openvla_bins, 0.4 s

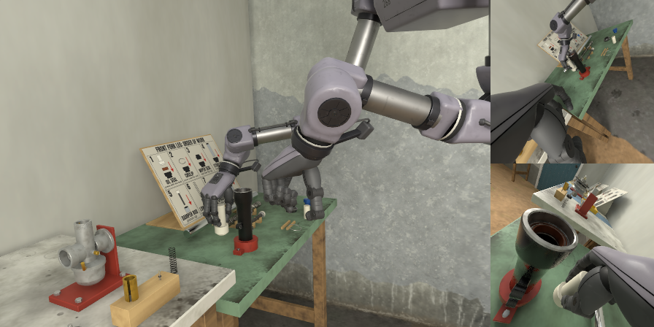R -70 165 1037, 6 98 18, -67 18 -72, 20, tips 15 27 124, 22 62 125, 5 63 125, -11 40 59, -27 38 55. L 91 95 623, 7 99 13, 54 8 -84, 30, tips 16 -15 109, 24 -78 110, 5 -43 74, -11 -40 66, -27 -37 59. Base. Camera 415, -6 -98 -18

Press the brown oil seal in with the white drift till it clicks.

129 57 124 125 109 105 14 128 134 125 128 125 127 128 125 127 128 129 127 128 129 126 128 128 128 128 128 128 81 128 128 128 128 128 128 128 128 128 128 128 128 128 128 128 128 128 128
